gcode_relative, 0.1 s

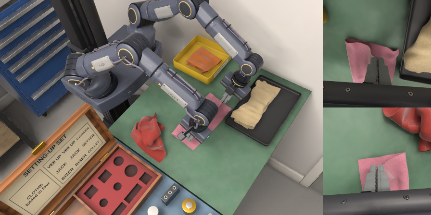R 555 -125 55, -26 -8 -96, -96 9 25, 2. L 573 112 54, -26 -23 -94, 96 -13 -24, 2. Camera 889 -548 1091, -41 38 -83, 78 62 -10

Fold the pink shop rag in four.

T1 G91 G1 X0.7 Y-0.1 Z-1.4 A0.0 B0.2 C-0.1 S0.0
T2 G91 G1 X1.1 Y0.1 Z-0.9 A0.0 B0.0 C0.0 S0.0
